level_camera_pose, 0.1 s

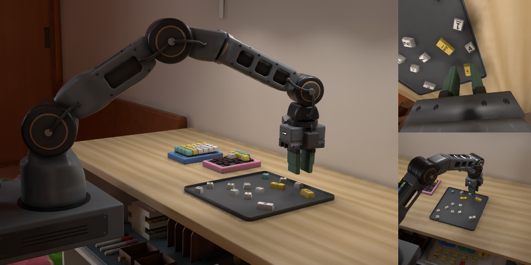R 248 339 1224, 0 100 0, 93 0 38, 24. Base. Camera 407, 0 21 98, 100 -2 0
R562585556500600500593500538024 B500500500

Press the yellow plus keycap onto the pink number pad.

R566589549500600500593500535024
